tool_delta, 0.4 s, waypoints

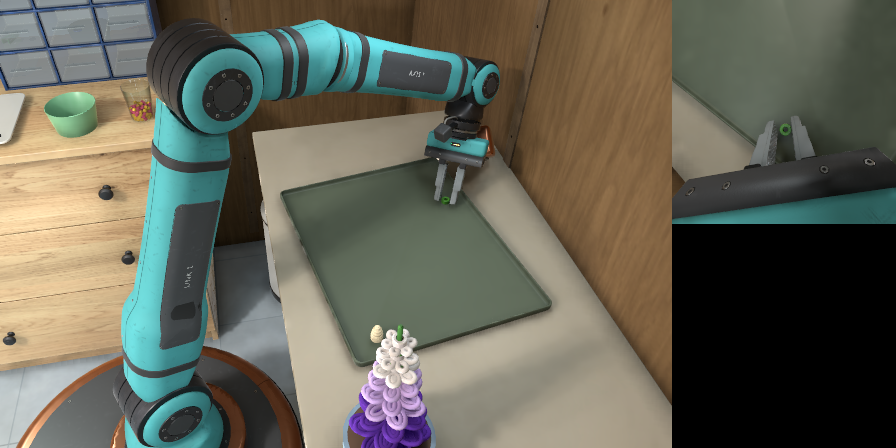R 214 762 915, -15 91 -39, -92 1 38, 21. Camera 785, 0 67 74, 100 1 0

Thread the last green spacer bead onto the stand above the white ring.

R500500501500500500496
